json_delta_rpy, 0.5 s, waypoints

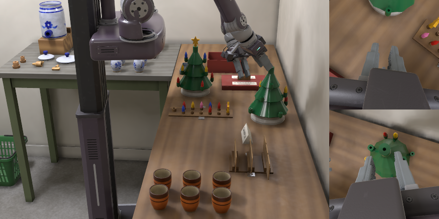R 528 -87 228, 57 22 -79, 36 -93 0, 36. L 486 104 116, 22 -60 -77, -94 -35 0, 20. Base. Camera 152 -1692 805, 0 91 -42, 100 -1 -3

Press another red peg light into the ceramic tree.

{"right": {"position": {"x": -82.2, "y": 23.8, "z": -4.2}, "rotation": {"roll": 0.6, "pitch": -1.4, "yaw": 16.0}, "grip": 0.26}, "left": {"position": {"x": -0.9, "y": -0.1, "z": 0.5}, "rotation": {"roll": 0.1, "pitch": 0.0, "yaw": 0.0}}, "base": {"forward": -0.2, "left": 0.0, "turn_left": 0.0}}
